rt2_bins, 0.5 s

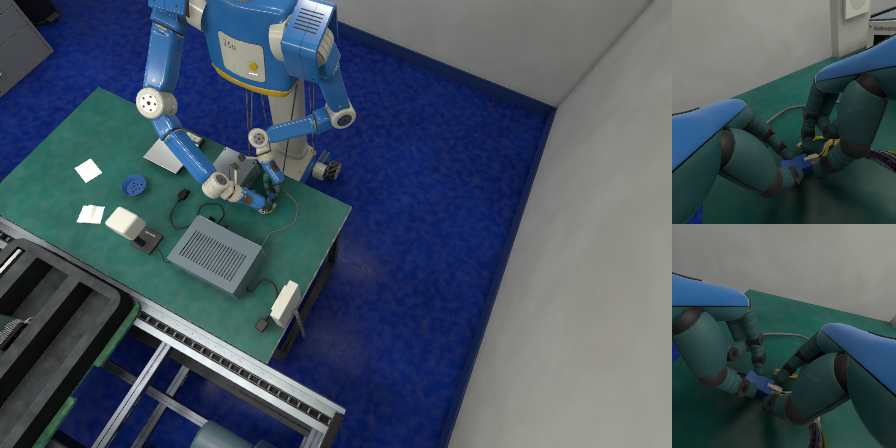R 387 167 25, -49 12 -87, 23 97 0, 11, tips 15 28 124, 15 65 125, 6 43 73. L 355 173 26, 46 -1 -89, -15 -99 -6, 4, tips 16 -33 124, 16 -60 125, 6 -45 62. Base. Camera 881 613 1297, -37 -12 -92, -40 92 5

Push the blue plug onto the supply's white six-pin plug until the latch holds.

0 128 128 123 129 128 129 224 128 129 128 128 128 128 128 128 128 128 128 127 128 128 128 255 128 128 128 128 128 128 128 128 128 128 128 128
